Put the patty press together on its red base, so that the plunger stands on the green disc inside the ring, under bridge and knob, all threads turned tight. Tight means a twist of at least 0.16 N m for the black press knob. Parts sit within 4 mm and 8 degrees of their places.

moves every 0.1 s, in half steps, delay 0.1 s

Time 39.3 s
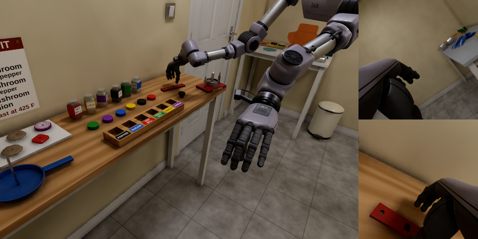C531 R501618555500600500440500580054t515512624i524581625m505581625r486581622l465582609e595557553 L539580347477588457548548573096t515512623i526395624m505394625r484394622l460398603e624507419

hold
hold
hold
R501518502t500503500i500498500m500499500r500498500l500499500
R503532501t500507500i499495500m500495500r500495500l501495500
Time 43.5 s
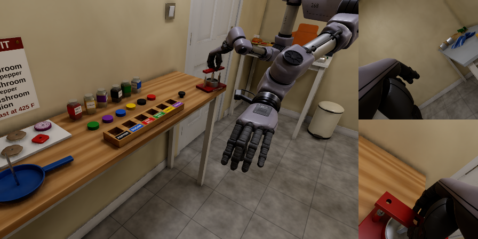C531 R559600568501600500433500575025t515526624i522566625m505566625r488566622l469561610e650572574 L539580347477588458548548574096t515512623i526395624m505394625r484394622l460398603e624507419

R500522500
R500520500
R500520500
R500520500
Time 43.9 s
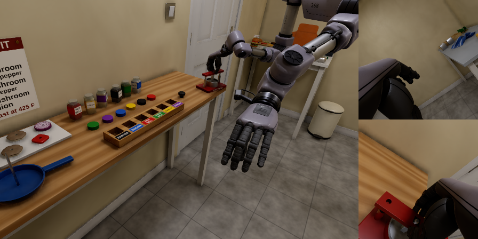C531 R559605568501600500433500575025t515526624i522566625m505566625r488566622l469561610e651572574 L539580347477588458548548574096t515512623i526395624m505394625r484394622l460398603e624507419

R500518500
R500516500
R500514500
R500512500
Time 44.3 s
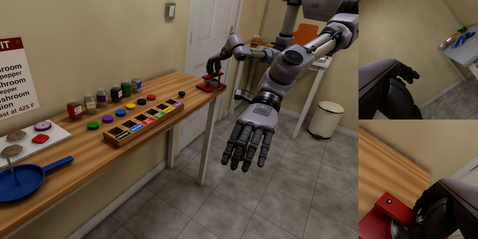C531 R559609568501600500433500575025t515526624i522566625m505566625r488566622l469561610e652571574 L539580347477588458548548574096t515512623i526395624m505394625r484394622l460398603e624507419

R500506500
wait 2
R500502500t501510498i500495499m500497499r500498499
Rt500499500i500499500m500499500r500499500
Ri500501500m500501500r500501500l500501500
R500500500i500501500
Rt500500499i500501500m500502500r500502500l500502500
R500498500t500499500i500501500r500502500l500502500
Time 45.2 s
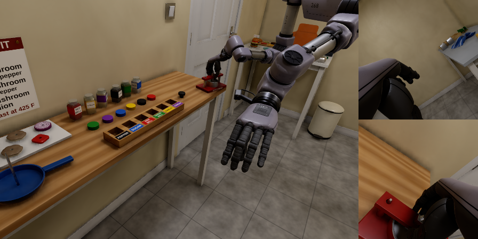C531 R559610568501600500433500575029t515524624i522567625m505568625r487567622l469562610e652571574 L539580347477588458548548574096t515512623i526395624m505394625r484394622l460398603e624507419

R500496500t500495500i500505500m500505500r500505500l499505500
R500494500t500492500i501508500m500508500r499509500l498511500
R497484495t500491500i501511500m500510500r499511499l497515500
R487472487501498502500t500491500i501511500m500511500r499511499l497513500
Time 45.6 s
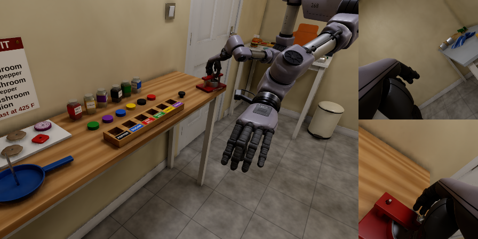C531 R558608567501600500433500575044t515517624i523576625m505576625r487577622l466574610e652572574 L539580347477588458548548574096t515512623i526395624m505394625r484394622l460398603e624507419

R465478468501488502500t500493500i501508500m500508500r499508500l498511500
R445494452500480500500m500505500
R437506443500472500500i500502500
R437510443500466500500
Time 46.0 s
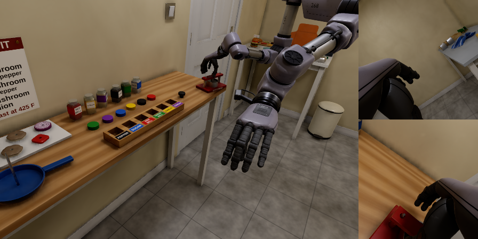C531 R548606558500600501424500564059t515510624i524584625m505584625r486585622l464585610e644572566 L539580347477588458548548574096t515512623i526395624m505394625r484394622l460398603e624507419

R440514444498464501500
R438514445498464501500
R439514447498464501500
R439514447498464501500
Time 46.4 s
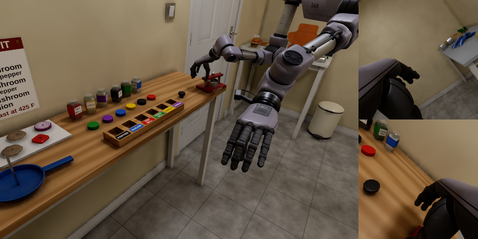C531 R535609546500600501409500542060t515510624i524584625m505584625r486585622l464585610e634572560 L539580347477588457548548574096t515512623i526395624m505394625r484394622l460398603e624507419

R438514445498464501500
R437514443498464501500
R438514445499464503500
R442516452499468503500
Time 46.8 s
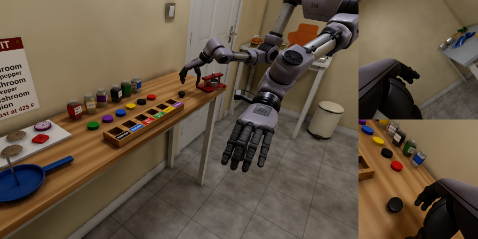C531 R521612534500600500401500516060t515510624i524584625m505584625r486585622l464585610e623569555 L539580347477588457548548574096t515512623i526395624m505394625r484394622l460398603e624507419

R456518462498480501500
R472518475498492501500
R487514487
hold
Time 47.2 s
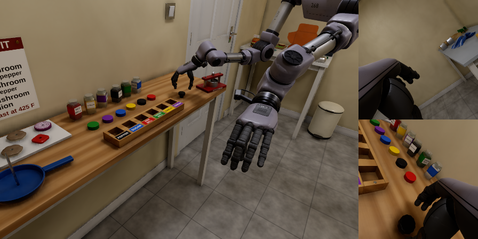C531 R514616527500600500400500506060t515510624i524584625m505584625r486585622l464585610e616567552 L539580347477588458548548574096t515512623i526395624m505394625r484394622l460398603e624507419

hold
hold
R500518500t500503500i500498500m500498500r500499500
R499536498502500499500t500506500i500495500m500495500r500495500l501497500
R502538499t500509500i499492500m500492500r501492500l501493500
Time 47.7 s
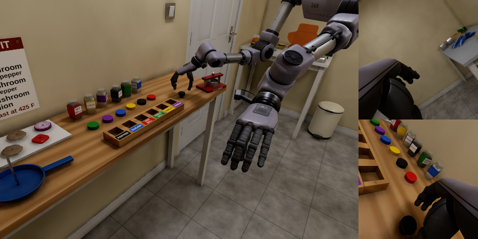C531 R514618527499600500400499506057t515511624i524583625m505583625r486584622l464585610e615567552 L539580347477588458548548574096t515512623i526395624m505394625r484394622l460398603e624507419

R500530500t500511500i499490500m500490500r501490500l502491499
R501518502t500511500i499489500m500489500r501489500l502491499
Rt500510500i499489500m500489500r501489500l502491500
Rt500509500i499489500m500489500r501489499l502491500
